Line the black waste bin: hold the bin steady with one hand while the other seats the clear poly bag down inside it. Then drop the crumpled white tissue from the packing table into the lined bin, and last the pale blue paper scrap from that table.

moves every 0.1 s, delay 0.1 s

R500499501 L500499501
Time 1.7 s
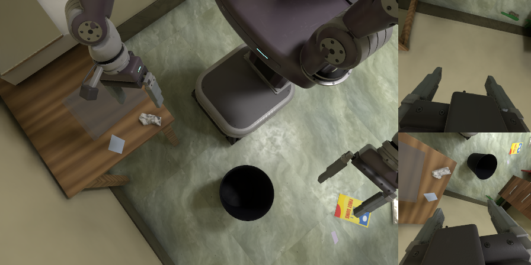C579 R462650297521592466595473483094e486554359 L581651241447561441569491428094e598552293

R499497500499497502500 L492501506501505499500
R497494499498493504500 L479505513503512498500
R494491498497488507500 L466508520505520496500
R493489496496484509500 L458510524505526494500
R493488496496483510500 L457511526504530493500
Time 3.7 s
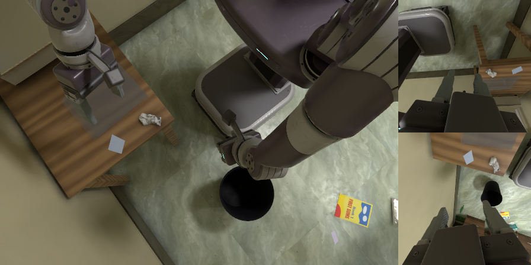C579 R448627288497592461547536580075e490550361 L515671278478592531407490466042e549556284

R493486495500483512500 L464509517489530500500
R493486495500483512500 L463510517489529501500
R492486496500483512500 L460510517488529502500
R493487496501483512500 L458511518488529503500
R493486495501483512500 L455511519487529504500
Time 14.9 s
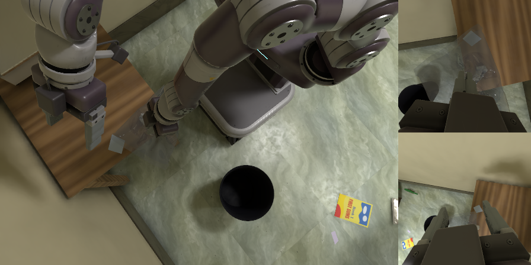C579 R444613270471582451414500551075e495550357 L465678284456588485467499595004e521568305

R537536485499492500500 L549496465501487497500
R537536485499492499500 L549496466501486497500
R537536486500492499500 L549497465500485497500
R536536486500492500500 L549497465500484497500
R536536486500492500500 L549497466501484498500
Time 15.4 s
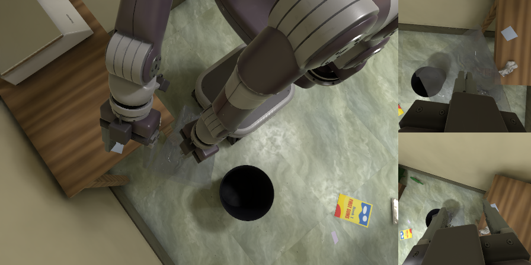C579 R463633262478582447408500538075e499554351 L491677266464591477445500584004e533562295

R537536486500492499500 L550497467501483499500
R537536486500492499500 L550498467500483498500
R536536486499492500500 L550498467500482498500
R536535486499492500500 L550499468500482499500
R536536486499492500500 L550499469500482499500
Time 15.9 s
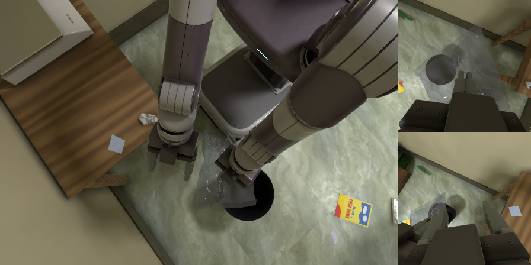C579 R483654254486582445403500524075e504563341 L518676248474592470422499563004e546559286

R536536486500492500500 L551500469500481499500
R537536486500492499500 L551500468499481499500
R537536485499493499500 L551500469499482499500
R536536485499493500500 L551500470499482499500
R537536486500493500500 L551501470500482499500
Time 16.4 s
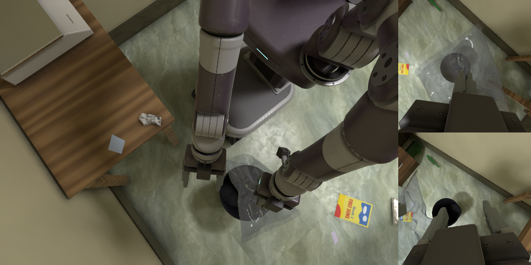C579 R502674245494582443401500511075e510576330 L544677232486592463406499534004e559560277

R537535486499493500500 L550501471500484499500
R537535485499493500500 L542500476499487499500
R536534486499494500500 L531500483499491499500
R529528489499495500500 L517499491499495500500
R521520493499496500500
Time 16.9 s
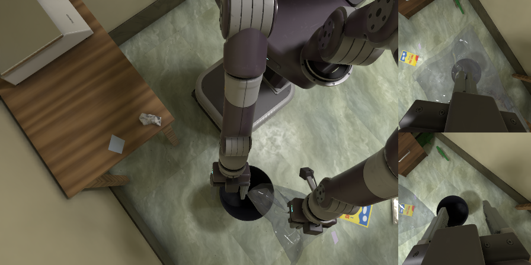C579 R521694238501582443400500498075e519595321 L565678219495592461401500511004e570562271

R511509496 L502498501
R504502499
L500499501
hold
hold
hold
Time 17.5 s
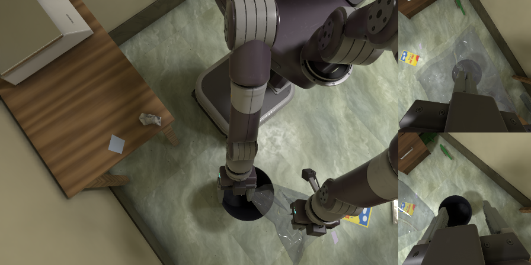C579 R526698236502582443400500496075e522602320 L566678219495592461401500511004e571563271

R499498501 L499499502
R498498501
L499498502
hold
hold
hold
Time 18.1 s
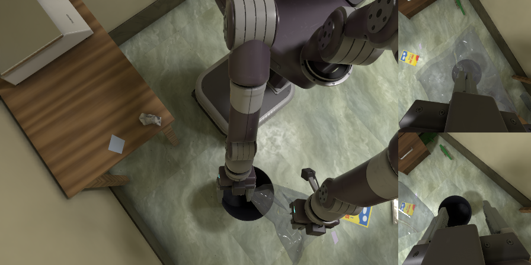C579 R525697236502582443400500496075e522602320 L566678219495592461401500511004e571562271

hold
R500500501 L500500501
R500502501 L500503501
R500506501e499508500 L500507501e500508497
R500510501e499512500 L500510501e500512499
R500514502e499516500 L500513501e500515499
R500517501e499518499 L500516501e500517497
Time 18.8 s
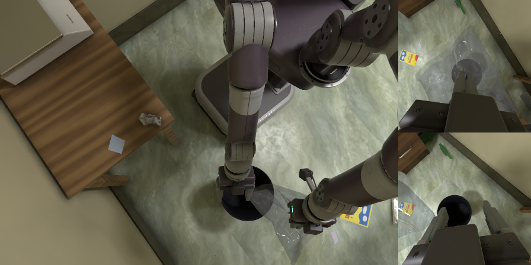C579 R525701236502582443400500496075e522605320 L566681219495592461401500511004e571565270

R500517501e499518499 L500517501e499518496
R500515501e499517499 L500516501e500517497
R500513501e499515500 L500513501e500515499
R500512501e499515500 L500512502e500514500
R500513501e499515500 L500513502e500515500
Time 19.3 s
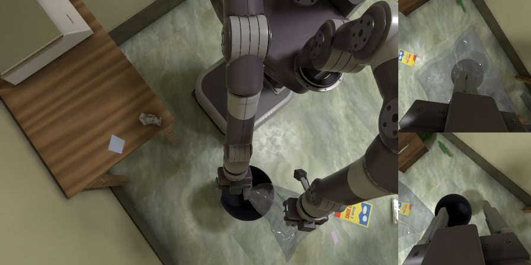C579 R525711236502582443400500496075e522614319 L566691219495592461401500511004e571574269

R500513501e499515499 L500514501e500516499
R500513501e499515500 L500513501e500515499
R500512501e499514500 L500512501e500514500
R500513501e499515500 L500513501e500515499
R500513501e499516500 L500513501e500515499
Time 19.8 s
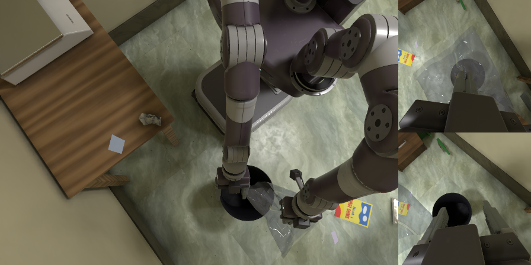C579 R525718236502582442400500496075e522621319 L566699219495592461401500511004e571582269

R500514501e499515500 L500513501e500515499
R500511501e499513499 L500511501e500513500
R500511501e499513500 L500511501e500513499
R500511501e499513500 L499511501e500513499
R500511501e499513500 L499511501e500513500
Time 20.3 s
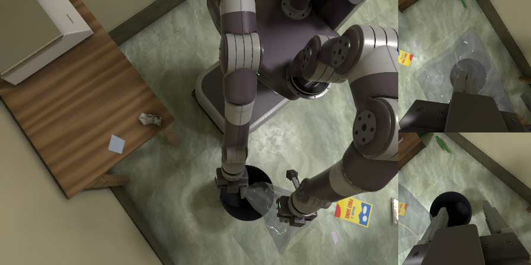C579 R525726236502582443400500496075e522629319 L566706219495592461401500511004e571589269

R499512501e499514500 L500511501e500514500
R499513501e499515499 L500513501e500515499
R500512501e499514499 L500512501e500514499
R500511501e499513500 L500511501e500513499
R500510501e499513500 L500510501e500512500
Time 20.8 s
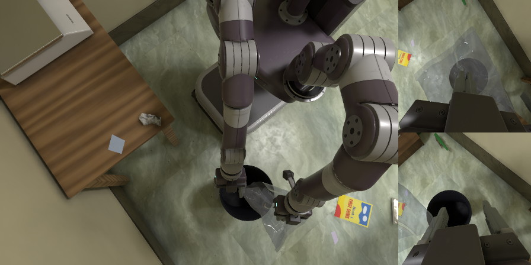C579 R525733236502582443400500496075e522636319 L566713219495592461401500511004e571596269

R500512500e499514500 L500512501e500514499
R500512500e499514499 L500512501e500514499
R500511501e499513500 L500511501e500513499
R500510501e500512500 L500510500e500513500
R500512501e499514500 L500512501e500514499
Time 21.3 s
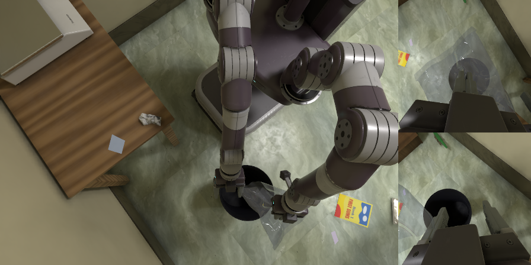C579 R525740236502582443400500496075e522643319 L566720219495592461401500511004e571603269

R500512501e499514500 L500512501e500514499
R500511501e499513500 L500511501e500513500
R500512501e499514500 L500512501e500514499
R500512501e499514499 L500512501e500514499
R500511500e499513499 L500511501e500513499
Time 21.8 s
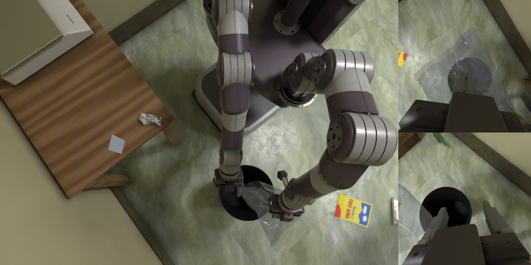C579 R525747236502582443400500496075e522650319 L566727220495592461401500511004e571610269

R500510501e499512500 L500510501e500512499
R500510501e499512500 L500510501e500512499
R500510501e499512500 L500510500e500512500
R500510501e499512500 L500510500e500512500
R500512501e499514500 L500511501e500513499
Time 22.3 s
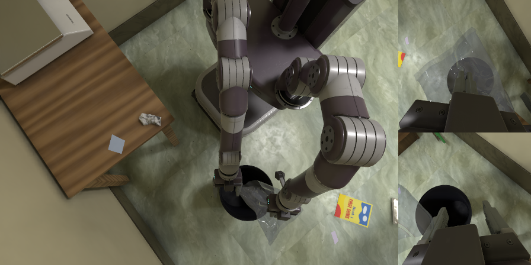C579 R525753236502582443400500496075e522656319 L566734219495592461401500511004e571617269

R500511500e499513499 L500511501e500513499
R500510500e499512499 L500510501e500512500
R500509501e499511500 L500509501e500511500
R500511502e499513500 L500511501e500513499
R500512501e499514500 L500512501e500514499
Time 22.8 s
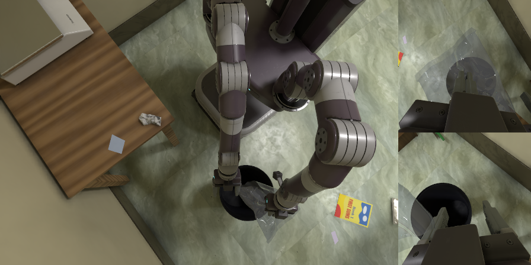C579 R525759236502582443400500496075e522663319 L566740219495592461401500511004e571623269

R500512500e499514499 L500512500e500514499
R499510500e499513500 L500510501e500512499
R499509501e499511500 L500509501e500511500
R500509501e499511500 L500509501e500512500
R500511501e499513500 L500510501e500513499
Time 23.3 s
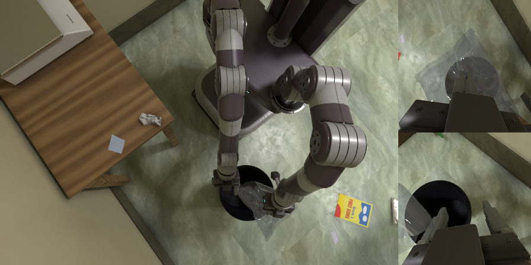C579 R525765236502582443400500496075e522669319 L566746219495592461401500511005e571629269

R500511500e499513499 L500511501e500513499
R500510500e499512499 L499511500e500513499
R500510501e499512500 L499510500e500513499
R500511501e499513500 L500511501e500513499
R500511500e499513500 L500511501e500513499
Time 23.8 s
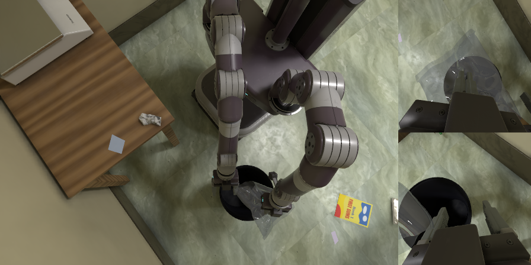C579 R525771236502582443400500496075e522675319 L566752219495592461401500511005e571636269

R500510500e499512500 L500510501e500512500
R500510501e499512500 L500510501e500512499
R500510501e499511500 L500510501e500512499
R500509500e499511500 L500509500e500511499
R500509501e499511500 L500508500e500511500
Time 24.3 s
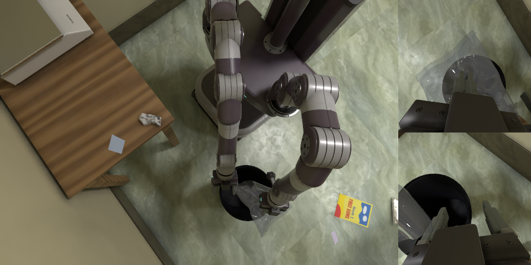C579 R525778236502582442400500496075e522682319 L566758220495592461401500511005e571642269

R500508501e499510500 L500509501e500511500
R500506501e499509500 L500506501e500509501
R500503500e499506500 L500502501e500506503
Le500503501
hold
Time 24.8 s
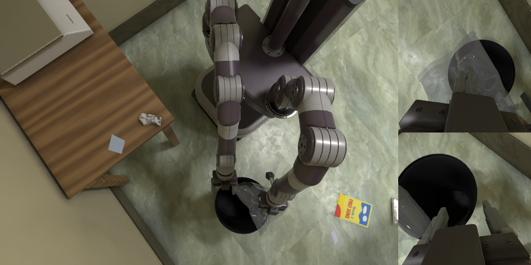C579 R525782236502582442400500496075e522686320 L566762220495592461401500511005e571647270

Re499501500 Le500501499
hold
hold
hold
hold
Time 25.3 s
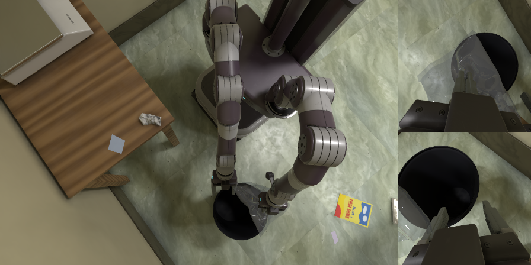C579 R525782236502582443400500496075e522686320 L566762220495592461401500511005e571647270

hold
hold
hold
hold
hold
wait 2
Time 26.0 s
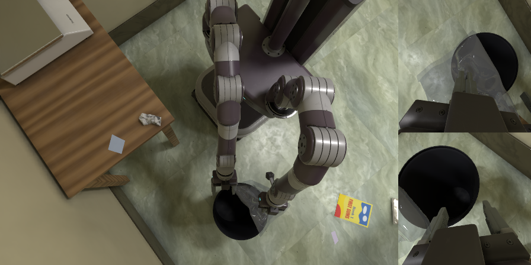C579 R525782236502582443400500496075e522686320 L566762220495592461401500511005e571647270

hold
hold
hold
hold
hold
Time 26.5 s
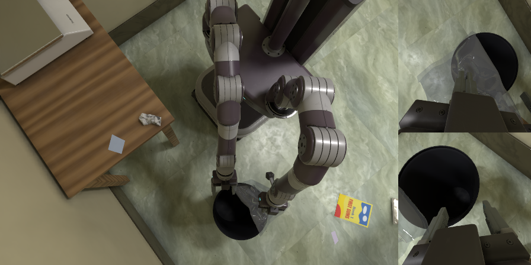C579 R525782236502582443400500496075e522686320 L566762220495592461401500511005e571647270

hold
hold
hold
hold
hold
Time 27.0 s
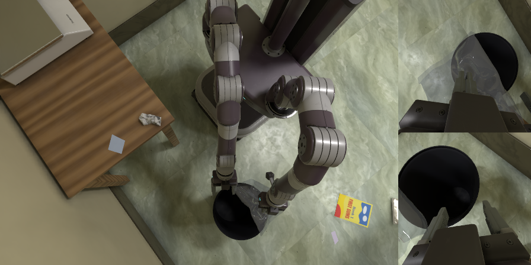C579 R525782236502582443400500496075e522686320 L566762220495592461401500511005e571647270

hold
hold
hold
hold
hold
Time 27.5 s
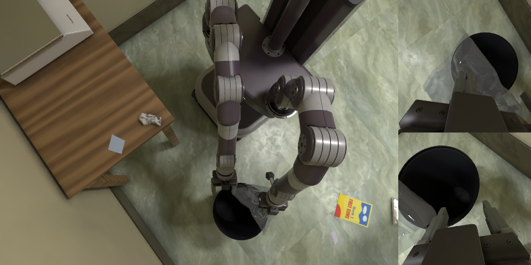C579 R525782236502582443400500496075e522686320 L566762220495592461401500511005e571647270

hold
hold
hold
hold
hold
